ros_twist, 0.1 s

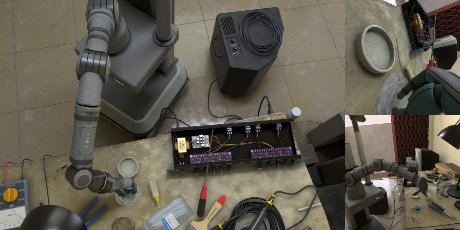R 487 387 703, 27 32 -91, -76 65 0, 9, tips 13 24 104, 13 55 105, 6 36 62. Camera 464 552 1806, -25 -17 -95, -56 83 0

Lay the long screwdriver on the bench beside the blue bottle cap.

twist: {linear: {x: 0.003, y: -0.001, z: 0.033}, angular: {x: 0.00, y: 0.00, z: 0.00}}
gripper: {position: 0.010}
thumb: {thumb_x: 0.000, thumb_y: 0.000, thumb_z: 0.000}
index: {index_x: 0.008, index_y: 0.010, index_z: -0.007}
middle: {middle_x: 0.000, middle_y: 0.000, middle_z: 0.000}
